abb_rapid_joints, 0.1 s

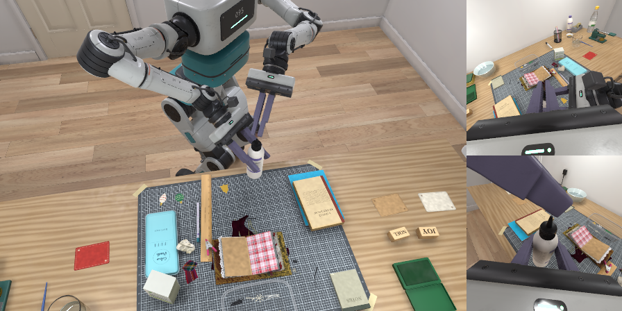R joints -17 119 -13 143 5 -45 -65, 462 -339 890, 82 -1 -57, -1 -100 0, 49. L joints 80 -14 -68 76 -118 57 13, 442 -337 1014, 23 -79 -57, -96 -28 0, 8. Torso joints 279. Camera 722 -847 1672, -35 49 -80, 82 58 0
T_ROB_R: MoveAbsJ [-17.2,118.8,-12.7,143.1,4.7,-45.1,-64.9], vmax, fine, tool0;
T_ROB_R: g_MoveTo 49.5;
T_ROB_L: MoveAbsJ [80.1,-14.4,-67.8,76.2,-117.9,57.2,13.3], vmax, fine, tool0;
T_ROB_L: g_MoveTo 7.7;
Set_torso [278.9];

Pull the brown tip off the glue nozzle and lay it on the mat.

T_ROB_R: MoveAbsJ [-17.0,118.9,-12.8,143.1,4.8,-45.1,-64.8], vmax, fine, tool0;
T_ROB_R: g_MoveTo 41.6;
T_ROB_L: MoveAbsJ [81.9,-15.0,-66.5,75.5,-116.7,58.5,13.1], vmax, fine, tool0;
T_ROB_L: g_MoveTo 0.0;
